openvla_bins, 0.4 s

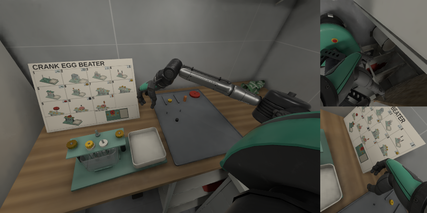R -59 -11 599, -4 77 64, -84 -38 40, 36, tips 15 21 125, 24 72 125, 6 73 125, -10 40 66, -22 39 60. L -355 502 399, 56 -64 52, -1 -64 -77, 96, tips 15 12 123, 21 -106 124, 4 -106 125, -13 -107 122, -28 -104 102. Base. Head -34 36. Camera 1352, 5 -77 -64

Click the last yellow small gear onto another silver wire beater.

173 105 187 128 143 139 95 128 128 128 128 128 128 128 128 128 128 128 128 128 128 128 128 128 128 128 128 128 255 128 128 128 128 128 128 128 128 128 128 128 128 128 128 128 128 128 128 128 128
